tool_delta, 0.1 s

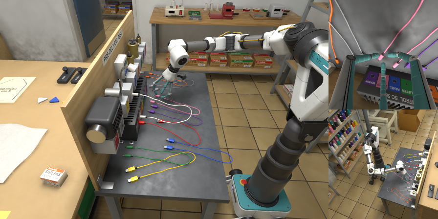R -20 710 991, -35 92 17, -44 0 -90, 30, tips 0 -21 199, 19 11 199, -18 11 199. Base. Camera 740, 0 64 77, 100 -1 0

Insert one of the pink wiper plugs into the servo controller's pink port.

R508500516500500500499i500500500m500500500 B500500500
